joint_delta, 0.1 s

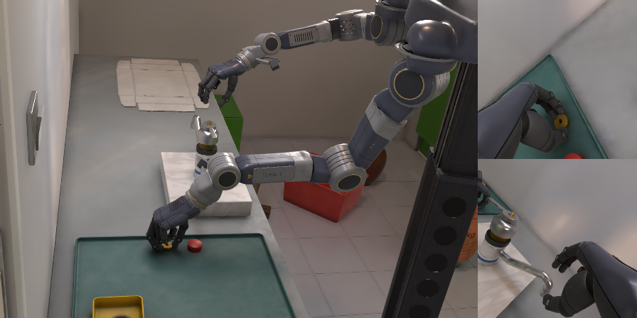R joints 69 74 -103 94 92 -23 -23, 548 -209 208, 27 21 -94, 74 58 34, 46, tips 15 16 124, 24 77 126, 6 78 126, -10 40 67, -22 40 59. L joints -31 27 56 71 -20 -51 -4, 573 265 22, 0 0 -100, -95 -31 0, 19, tips 15 -30 124, 24 -64 125, 6 -63 124, -10 -40 63, -21 -39 56. Torso joints 695. Base. Camera 375 1434 884, 4 -89 -46, -99 -11 11

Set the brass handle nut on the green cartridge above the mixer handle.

R500500500500500500500501t500500500i500500500m500500500r500501500l500500500 L500500500501500499500485t502492498i499507498m500503499r500500497l500499498 B500500500
